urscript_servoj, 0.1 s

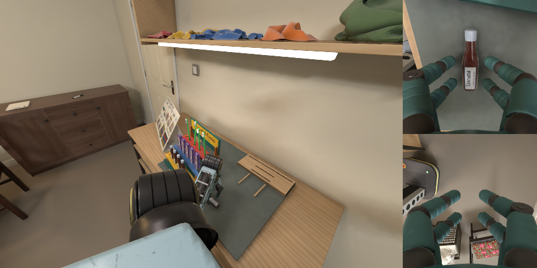R joints 21 115 -20 97 113 -89 72, 365 -527 361, 1 -2 -100, 28 -96 2, 24, tips 19 -20 131, 19 20 131, -19 20 131, -19 -20 131. L joints -7 -1 46 117 5 -111 158, 264 456 50, -1 0 -100, 93 37 -1, 37, tips 19 27 131, 19 -27 131, -19 -27 131, -19 27 131. Torso joints 754. Base. Head 70 34. Camera 82 82 693, 28 78 -56, 94 -34 0
servoj([0.3592, 2.0074, -0.3433, 1.6965, 1.9646, -1.5526, 1.2646]) # right
rq_move(200) # right
set_thumb([0.019, -0.020, 0.131]) # right
set_index([0.019, 0.020, 0.131]) # right
set_middle([-0.019, 0.020, 0.131]) # right
set_ring([-0.019, -0.020, 0.131]) # right
servoj([-0.1309, -0.0204, 0.8008, 2.0436, 0.0836, -1.9406, 2.7500]) # left
rq_move(170) # left
set_thumb([0.019, 0.027, 0.131]) # left
set_index([0.019, -0.027, 0.131]) # left
set_middle([-0.019, -0.027, 0.131]) # left
set_ring([-0.019, 0.027, 0.131]) # left
set_torso([0.754])
set_base([0.000, 0.000, 0.0000])
set_head([1.2246, 0.5949])

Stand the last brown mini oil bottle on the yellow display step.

set_ring([-0.019, -0.021, 0.131]) # right
servoj([-0.1485, -0.0380, 0.7945, 2.0117, 0.0843, -1.8701, 2.7514]) # left
rq_move(171) # left
set_base([0.000, 0.000, 0.0003])
